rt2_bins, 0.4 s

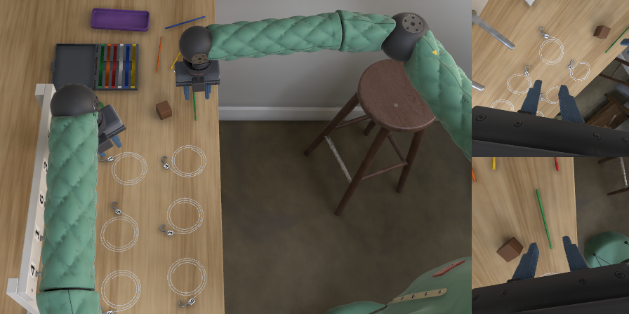R 896 71 868, -1 0 -100, -55 -84 1, 42. L 824 374 1022, -1 -20 -98, -14 -97 20, 30. Camera 251 584 2127, 31 -34 -89, -63 -77 7

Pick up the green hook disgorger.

0 131 131 126 127 128 126 158 128 126 129 128 128 129 185
